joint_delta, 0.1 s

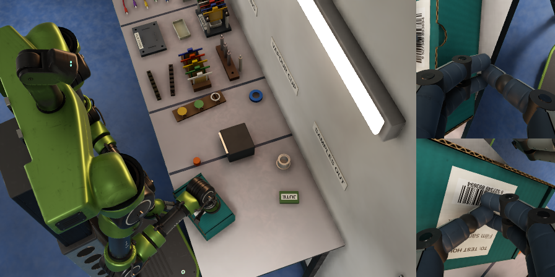R joints -18 -22 113 -11 -82 -106, 302 -105 940, -19 41 -89, -55 71 45, 0, tips 0 -1 142, 12 4 146, -12 5 146. L joints -77 -19 101 8 -68 71, 210 -87 902, 58 -26 -77, -81 -12 -58, 0, tips 0 5 145, 12 -4 146, -12 -4 146. Torso joints 825. Base. Camera 113 -737 2707, 18 43 -88, 89 -46 -5

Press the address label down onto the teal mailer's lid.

R516496552503458475500t500489503i500507501m500508500 L500500501500500501500t500498499i500502499m500502499 B500500500
